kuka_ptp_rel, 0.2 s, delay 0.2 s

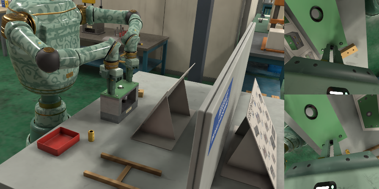R joints 81 28 -83 100 114 -114 -142, 459 -103 155, 1 -1 -100, 94 -34 1, 12. L joints 97 25 -103 98 117 -93 154, 462 87 154, 0 -1 -100, -81 59 0, 12. Torso joints 365. Base. Camera 1040 -1167 687, -34 85 -41, 92 39 5

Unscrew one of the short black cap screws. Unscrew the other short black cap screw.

R: PTP_REL {A1 -0.04, A2 0.16, A3 -0.04, A4 0.29, A5 0.02, A6 -0.02, A7 -0.10}
R: GRIP(27.0)
L: PTP_REL {A1 0.05, A2 -0.21, A3 -0.05, A4 -0.16, A5 0.08, A6 -0.06, A7 0.37}
L: GRIP(21.6)
